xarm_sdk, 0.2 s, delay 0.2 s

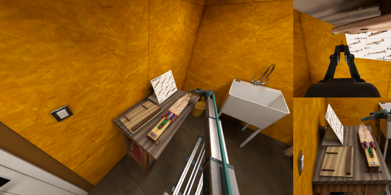R 1115 455 119, 39 84 -39, -91 42 0, 11. Base. Camera 20 226 788, 60 51 -62, 65 -76 0
arm.set_servo_cartesian([1114.8, 454.7, 118.9, 179.6, 67.0, -115.2])
arm.set_gripper_position(99)
base.move(0.0, 0.0, 0.0)

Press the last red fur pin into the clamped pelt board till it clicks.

arm.set_servo_cartesian([1114.9, 453.7, 102.4, 179.6, 67.0, -115.2])
arm.set_gripper_position(0)
